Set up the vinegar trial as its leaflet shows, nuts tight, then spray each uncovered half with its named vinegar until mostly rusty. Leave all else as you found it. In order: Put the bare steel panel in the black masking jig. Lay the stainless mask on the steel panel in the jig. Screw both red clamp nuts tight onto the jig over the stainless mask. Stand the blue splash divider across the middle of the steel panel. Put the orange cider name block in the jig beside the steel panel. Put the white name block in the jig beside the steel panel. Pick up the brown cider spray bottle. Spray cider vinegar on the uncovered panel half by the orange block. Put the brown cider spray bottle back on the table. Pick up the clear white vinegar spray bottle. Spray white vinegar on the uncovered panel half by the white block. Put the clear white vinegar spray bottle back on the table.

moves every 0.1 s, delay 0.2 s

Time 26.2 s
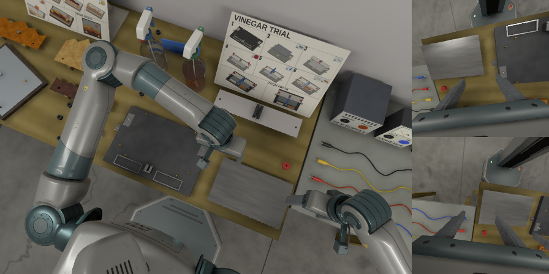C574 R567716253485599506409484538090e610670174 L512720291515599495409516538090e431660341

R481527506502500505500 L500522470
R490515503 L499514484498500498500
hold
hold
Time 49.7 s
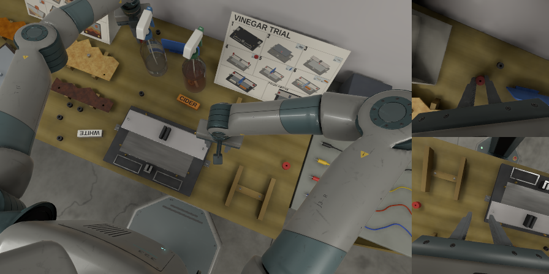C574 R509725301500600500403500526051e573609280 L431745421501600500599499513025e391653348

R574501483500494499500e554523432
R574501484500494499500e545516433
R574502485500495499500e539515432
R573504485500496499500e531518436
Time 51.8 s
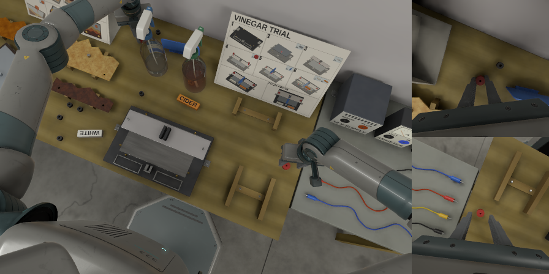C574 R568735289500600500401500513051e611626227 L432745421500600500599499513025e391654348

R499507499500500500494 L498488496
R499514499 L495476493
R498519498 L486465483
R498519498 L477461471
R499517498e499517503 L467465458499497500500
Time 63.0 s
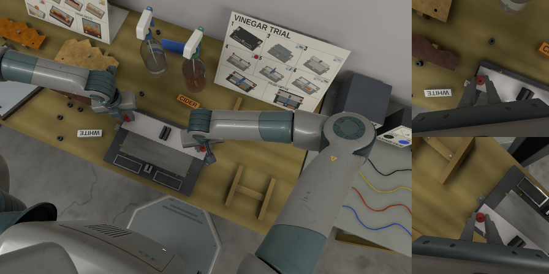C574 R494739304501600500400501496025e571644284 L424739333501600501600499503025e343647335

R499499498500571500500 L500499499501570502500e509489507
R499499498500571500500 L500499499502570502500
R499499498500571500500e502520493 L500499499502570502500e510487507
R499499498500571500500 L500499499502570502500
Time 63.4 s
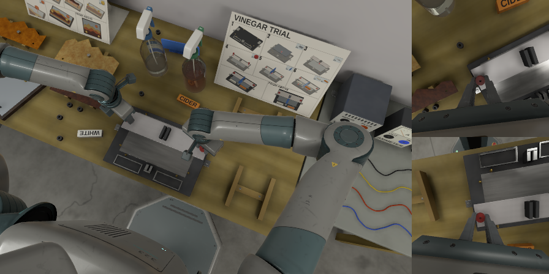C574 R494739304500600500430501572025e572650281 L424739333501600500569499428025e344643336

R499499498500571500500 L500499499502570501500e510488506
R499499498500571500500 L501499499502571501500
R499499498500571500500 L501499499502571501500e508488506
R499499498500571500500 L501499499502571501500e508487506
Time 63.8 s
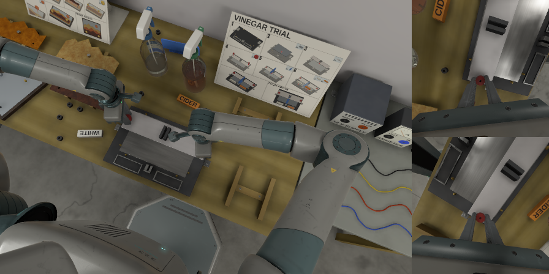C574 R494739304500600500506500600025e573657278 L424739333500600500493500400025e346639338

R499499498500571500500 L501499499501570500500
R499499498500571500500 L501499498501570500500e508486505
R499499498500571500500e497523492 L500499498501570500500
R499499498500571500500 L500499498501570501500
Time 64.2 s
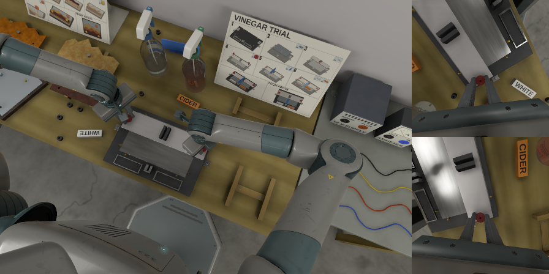C574 R494739304500600500578500562025e573665275 L424739333500600500421500439025e349634340

R499499498500571500500e495515495 L500499498501570501500e511485505
R500499498500571500500e494525489 L500499498500570501500
R500499498500571500500 L500499498500570501500
R500499498500571500500 L500499498500571501500e512484505
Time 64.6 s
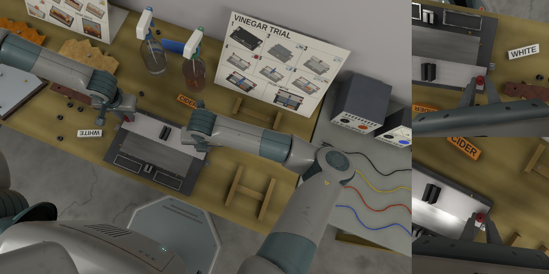C574 R494739304500600500599500483025e572673272 L424739333500600501402500518025e351629341

R500500498500567500512 L500500498500567501512
R500500498500548500500 L500499498501547501500
L501499499501524500500
hold
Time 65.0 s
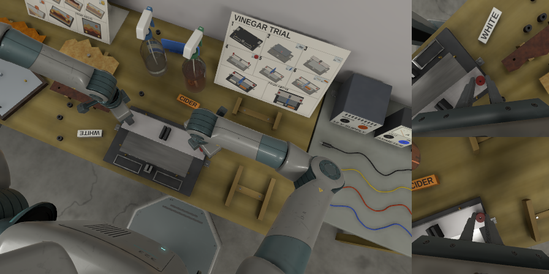C574 R494739304500600500554500416036e569683268 L424739333500600500447500585037e355624342

R500499499500498500500 L500500500500498500500
R500499499500477500500e499499501 L500499499500477500500e488521496
R500499499500455500500e507480509 L500499499500454500500e481532493
R500499499500438500500 L500499498500437500500
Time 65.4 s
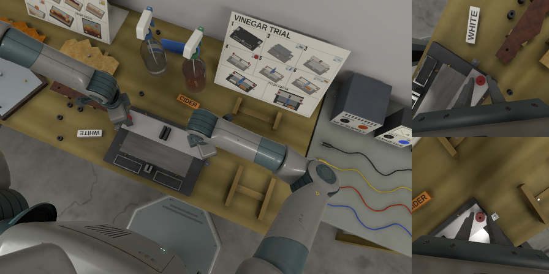C574 R494739304500600500535500406037e568685267 L424739333500600501466499594037e356623343

R501498499500432500500 L499499499500431499500
R501499499500430500500 L500499499500430499500
R501499499500430501500 L500499499500430499500e494513496
R500499499500430501500 L501499499500430499500
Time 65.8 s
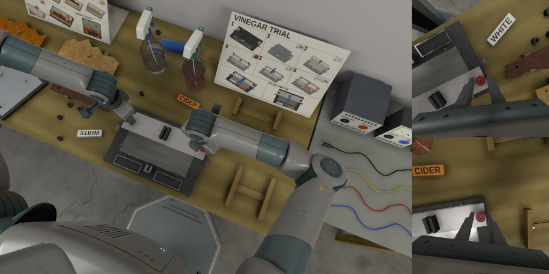C574 R494739304501600500583499444037e570678270 L424739333500600501417499556037e350633340

R500499498500430501500 L501499499500430500500
R500499499500429500500e504473510 L501499498500430499500
R500499498500429500500 L500499499501430500500
R500499499500430500500 L500499499501430499500
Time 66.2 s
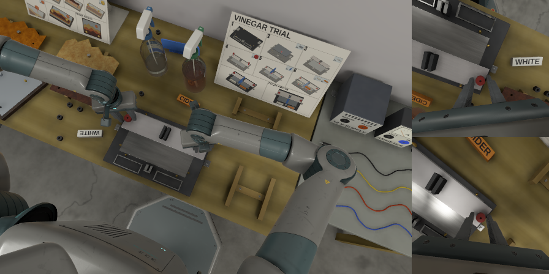C574 R494739304500600500597500524037e572670273 L424739333500600501403500476037e347637339

R501499499500430500500 L500499499500430499500e496512496
R501499499500430500500 L501499499500430499500
R501499498500430500500 L501499499500430499500
R501499498500430500500 L501499498500430500500e497512497
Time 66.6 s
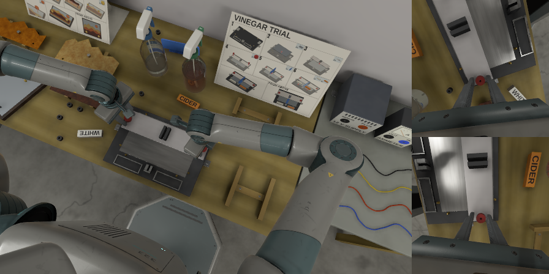C574 R494739304501600500547500588037e573661277 L424739333500600501453501412037e345642337

R500499499500430500500 L500499499501430500500
R500499499499430500500 L500499499501430500500e499509498
R500499499499430500500 L501499499501429499500
R501499499500430500500e496478508 L501499499501429499500
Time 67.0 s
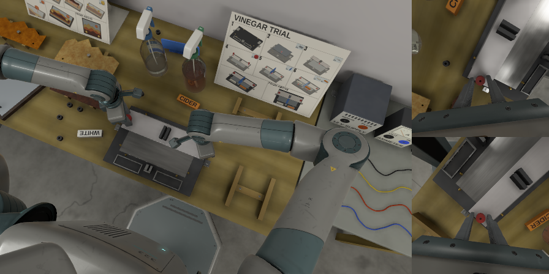C574 R494739304501600500466500594037e573654280 L424739333500600501533501406037e344646336

R500499499500430500500 L501499498500430499500
R501499499500429500500 L500499498500430499500e500509497
R500499498500429500500 L500499498500430499500
R501499498500430500500 L500499499500430500500
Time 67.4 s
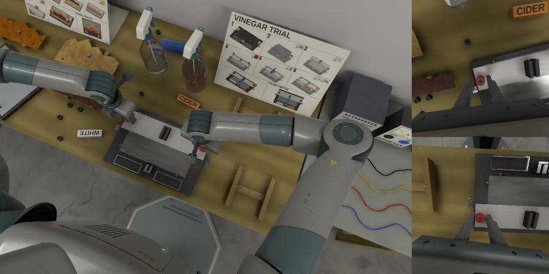C574 R494739304501600500407500538037e571647282 L424739333500600501593500462037e342650334

R500499498500430500500 L501499499500430500500
R500499499500430500500 L500499499500430500500e500511497
R501499499500433500500 L501499499501433499500
R501499499500453500500 L500499499501453500500
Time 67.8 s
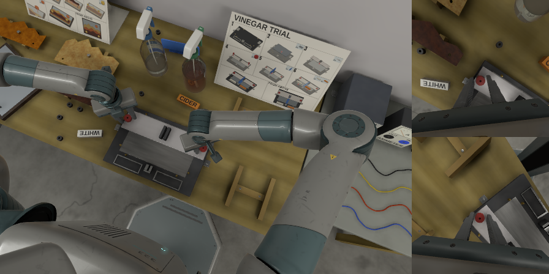C574 R494739304500600500410500456037e570640285 L424739333500600501590500543037e341654333

L501499498500475500500
R500500498500492500500 L501499498
R501500499500498500463 L501499499500498500463
R501499499500500500500
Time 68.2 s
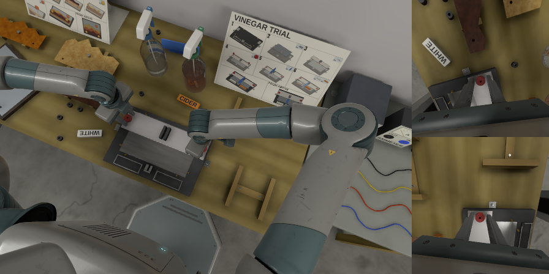C574 R494739304500600500452500412037e568635286 L424739333500600501549499587037e341656332

hold
hold
hold
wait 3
L501499499
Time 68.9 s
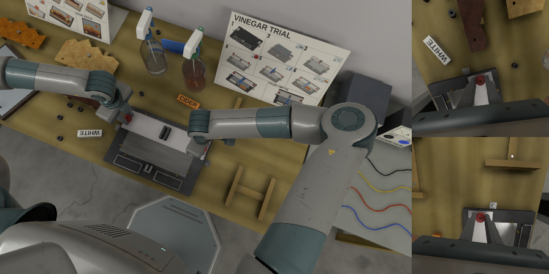C574 R494739304500600500453500412026e568635286 L424739333500600501547499588027e341656332

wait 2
R500499498500523500500e501504499 L501499499500524500500
R500499498500547500500 L501499499500547500500
R500499498500565500500 L501499499500565501500e504489506
R500499497500570500500 L501499499500569501500
R500499497500571500500 L501499499500570501500
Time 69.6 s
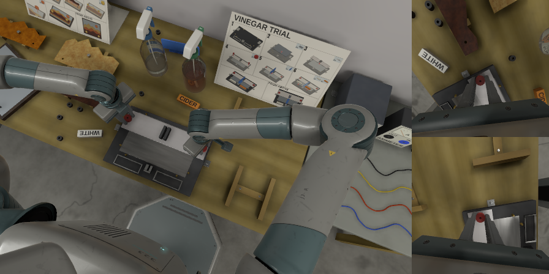C574 R494739304501600500428501431026e569637286 L424739333500600501573499569027e341656332

R499499497500571500500e505519493 L501499499501570501500e505487507
R499499497500571501500 L501499499501571501500
R499499497500571501500 L501499499501571501500
R499499497500571500500 L501499499501571501500
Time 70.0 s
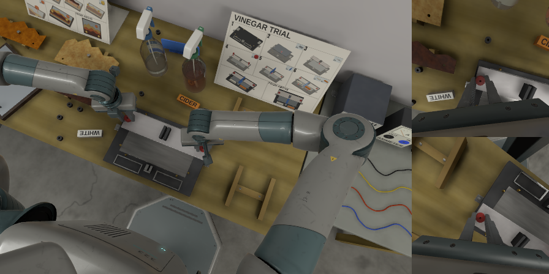C574 R494739304501600500400501507026e571643284 L424739333501600501600500493027e342652333

R499499497500571500500e503520493 L501499499501571501500e508489507
R499499498500571500500 L501500499501571501500
R499499498500571500500 L501500499501571501500
R499499498500571500500 L501500499501570501500e509488507
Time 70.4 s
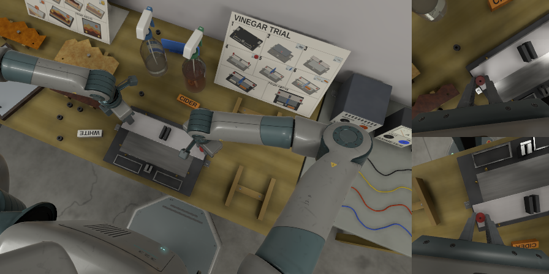C574 R494739304501600500438501578026e572650281 L424739333501600500561500421027e342648335

R499499498500571500500 L502500499502570501500
R499499498500571500500 L502500499502571501500
R499499498500571500500 L502500499502571501500
R499499498500571500500e499522491 L501500499502571501500e509489507
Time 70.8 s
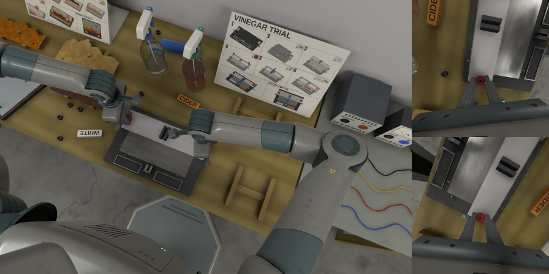C574 R494739304500600499517500599026e573657278 L424739333500600500483500402027e344643336

R499499498500571500500 L501500499502571500500
R499499498500571500500 L501500499502571500500
R499499498500571500500 L501500499502571500500e509486506
R499499498500571500500 L501500499502570500500
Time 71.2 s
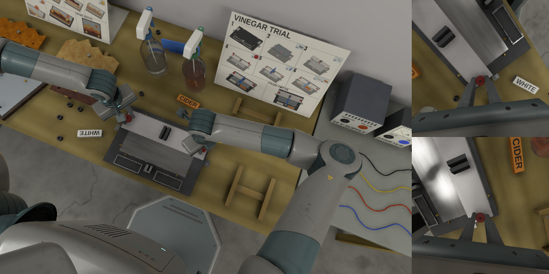C574 R494739304500600500584500554026e573665275 L424739333500600500415500448027e346640338

R499499498500572500500 L501500499501570500500
R500499498500572500500e494524490 L501500499501570500500
R500499498500571500500 L501500499501571500500
R500499498500571500500 L501500499501571500500e511485506
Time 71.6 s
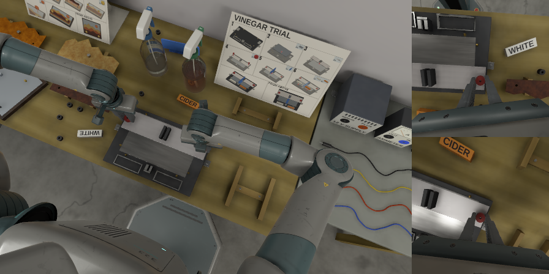C574 R494739304500600500596500473026e572674271 L424739333499600500404499528027e349635340

R500499498500567500511 L501500499501567500511
R500499498500548500500 L501500499501547500500
hold
R500500499500508500500
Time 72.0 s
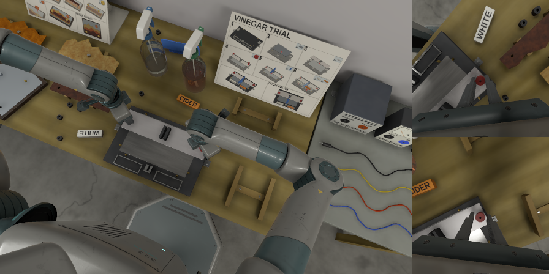C574 R494739304500600500546500411037e570683268 L424739333499600500455499589027e351630341

hold
hold
R501499499500496500500 L500498498500496500500
R501499499500477500500e501498500 L500498498500477500500e492514496
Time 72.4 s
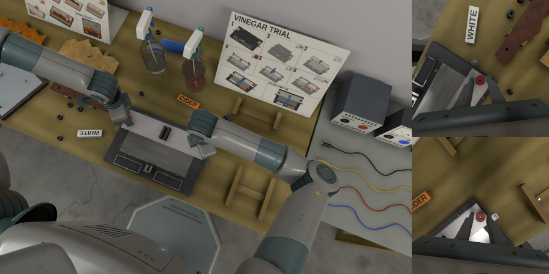C574 R494740304500600500534500406037e569685267 L425740333500600501466499594038e352629342

R501499499500455500500e506479509 L500499498500455499500
R500499499500438500500 L500500499500438499500
R501499499500432500500 L500499499500431499500
R500499498500430500500 L501499499500430499500
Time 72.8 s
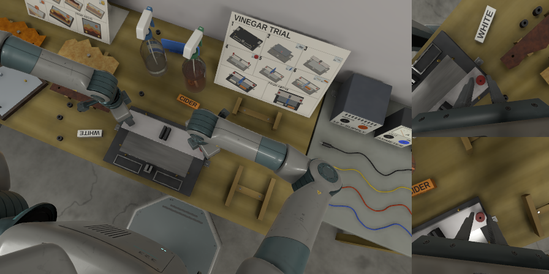C574 R494740304500600500562500422037e569684267 L425740333500600501438499579038e350632340

R501499498500430500500 L501499498500430500500
R500499499500430500500 L501499498501430500500e495514497
R500499499500430501500 L500499499501430500500
R500499499500430501500e504474510 L500499499501430499500e496511497
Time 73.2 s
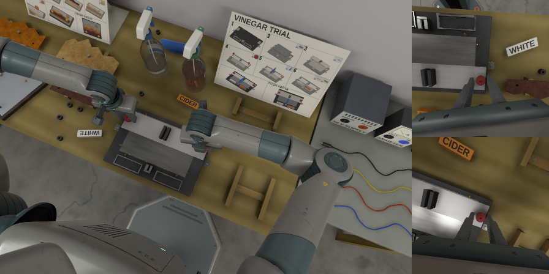C574 R494740304501600500600499493037e572674272 L425740333500600501400500508038e347638339

R501499499500429501500 L500499499500430499500
R501499499500429500500 L500499499500429499500
R501499499500430500500 L500499499500429499500e496511496
R500499498500430500500 L501499499501430499500
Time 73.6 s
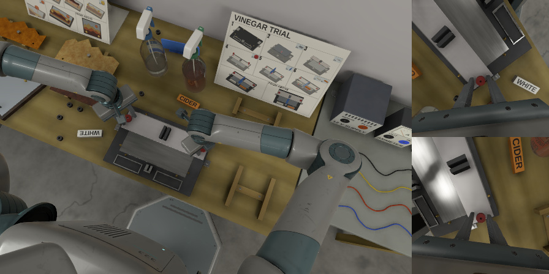C574 R494740304500600500572500570037e573665275 L424739333500600501427500431038e345643337

R500499498500430500500 L501499499501430499500
R500499498500430500500 L501499498500430499500e499510497
R501499499500430500500 L500499498500430499500
R501499499500430500500 L500499498500430499500
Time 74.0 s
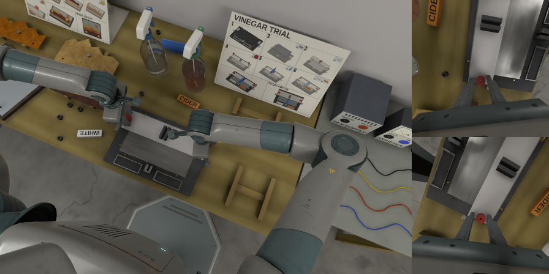C574 R494740304501600500496500600037e573658278 L425740333500600501503501400038e344647336

R501499499500430500500e497477508 L500499499500430500500
R500499499500430500500 L501499499500430500500
R500499499499430500500 L501499499501430500500
R500499499499430500500 L501500498501430499500e499510497
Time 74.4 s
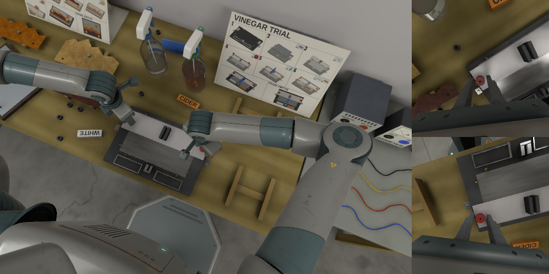C574 R494740304501600500423500564037e572650281 L424739333500600501576500435038e342650334

R501499499500430500500 L501499498501429499500
R501499498500429500500 L500499499500429499500
R501499498500429500500 L500499499500430499500
R500499498500430500500e493479507 L500499499500430500500e501511497
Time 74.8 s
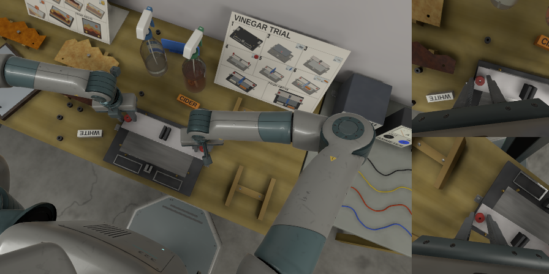C574 R494740304500600500401500486037e570643284 L425740333500600501599500513038e342654333

R500499499500434500500 L501499499500434500500
R501499499500453500500 L501499499500453500500
R501499499500475500500 L501499499500475500500
hold
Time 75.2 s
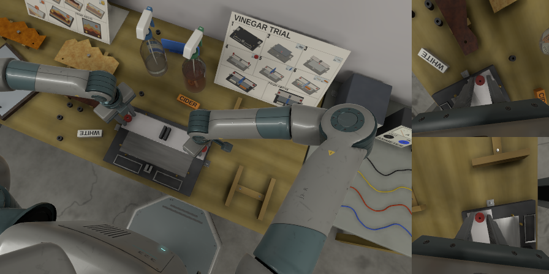C574 R494739304500600500442500419037e568636286 L424740333500600501559500581038e341658331

R500499499500499500463 L501499498501499500463
L500499499
hold
L500499499501500500500
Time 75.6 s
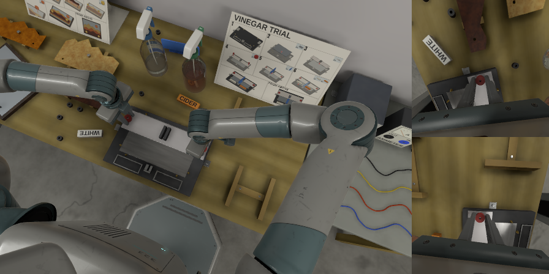C574 R494739304501600500453500412026e568635287 L425740333500600501547499588027e341659331

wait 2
R500499498500523500500 L500499499501523500500
R500499498500546500500 L500499499501546500500e502491504
R500500498500565500500 L500499499501564500500
R500500498500570500500 L501499499501569501500
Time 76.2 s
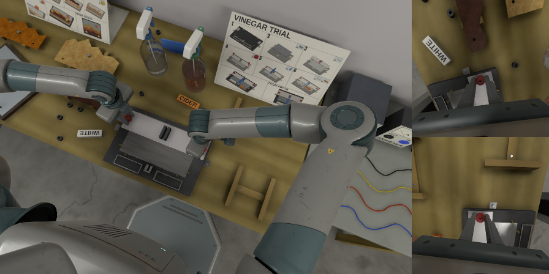C574 R494740304501600500449500414026e568635287 L425740333500600501552500585027e341659331

R499500498500571500500e506519493 L501499500501570501500e504490506
R499500498500571500500 L501499500501571501500
R499500498500571500500 L501499500501570501500
R499500498500571500500 L501499500501570501500e506487507
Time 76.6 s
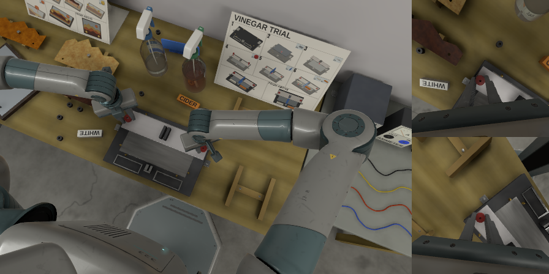C574 R494740304501600500403501476026e570641284 L424740333500600501597500524027e341655332

R499500498500571500500 L501499500501570501500
R499500498500571500500 L501499500501571501500
R499500498500571500500 L502499500501571501500
R499500498500570500500e502520493 L502499500501571501500e508489507
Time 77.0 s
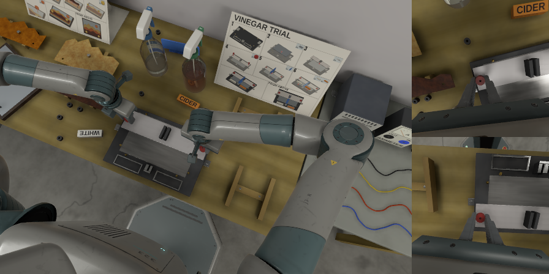C574 R494740304500600500417501556026e572648282 L424740333500600500583500444027e342651333

R499500498500570500500 L502499499501570501500
R499500498500571500500 L502499499501570501500
R499500498500571500500 L502499499501570501500e508488507
R499500498500571500500 L502499499502571501500
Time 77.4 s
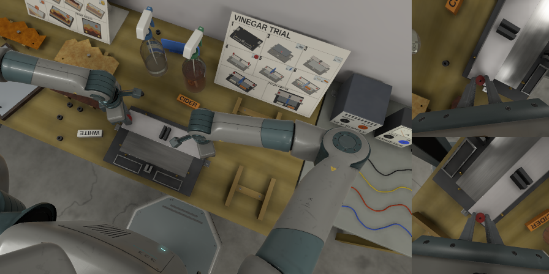C574 R494740304500600500486500599026e573655279 L424740333500600500513500401027e343647335

R499500498500571500500 L502499499502571501500
R499500498500571500500 L502499498502571501500e508490506
R499500498500571500500 L502499498502570500500
R499500498500571500500e496522492 L502499498502570500500e509487506
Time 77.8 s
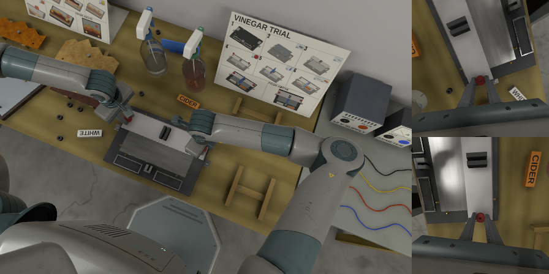C574 R494740304500600500564500577026e573663276 L424740333500600500435500424027e344643336

R499500498500571500500 L502499498501570500500
R500500498500571500500 L502499498501571500500
R500500498500571500500 L501499498501571500500e509488505
R500500498500571500500 L501499498501570500500
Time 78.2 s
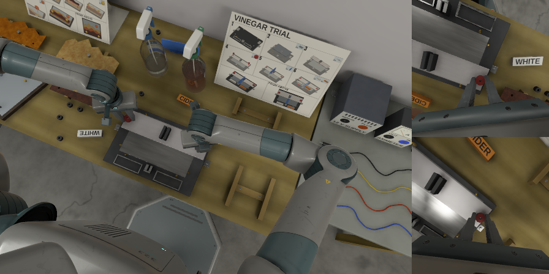C574 R494740304500600500600500504026e572671273 L424740333500600500400500497027e346639338

R500500498500571500500 L501499498501570500500
R500500498500567500511 L501499498501566500511e510488505
R500500498500547500500 L500499498501547500500
R500500498500525500500 L500499498501525500500
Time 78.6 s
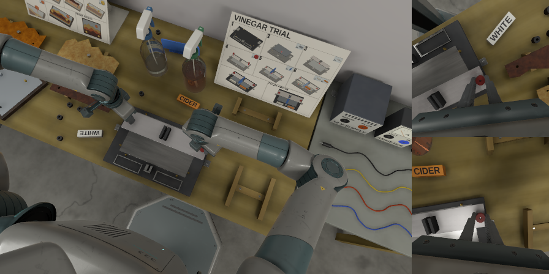C574 R494740304500600500569500428026e570680268 L424740333500600500431500572027e349635340

L500499499
R500499499500498500500 L501499499500498500500
R500499499500477500500e504488506 L501499499500477500500
R500499499500455500500 L501499499500455500500
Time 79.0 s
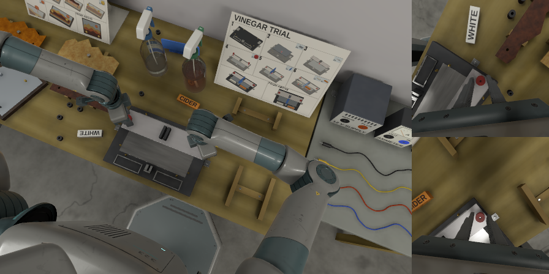C574 R494740304500600500534500406037e568685266 L424740333500600501466499594038e350632340

R501499499500439500500 L500499499501439499500e496511497
R501499498500433500500 L500500499501433499500
R501499498500431500500 L500499499500431499500
R500499498500431500500 L500499498500431499500
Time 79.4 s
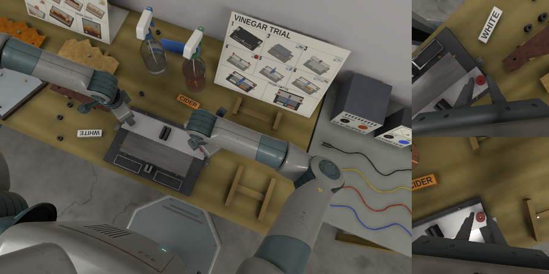C574 R494740304501600500569500428037e570680269 L425740333500600501431499573038e349635340

R500499499500431501500 L500499499500431499500e494512496
R500499499499431501500 L500499499500431499500
R501499499500431500500 L501499499500431499500
R501499499500431500500e502475510 L501499499500431500500e497512497
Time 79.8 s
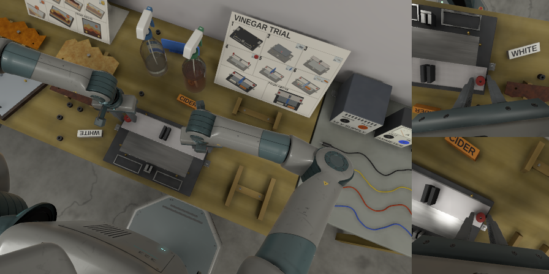C574 R494740304501600500600499501037e572672273 L424740333500600501400500499038e346640338

R500499498500431500500 L501499498500431500500
R500499499500431500500 L500499499500431500500
R500500499500431500500 L500499499501431499500e497512496
R500499499500432501500 L500499499501431499500
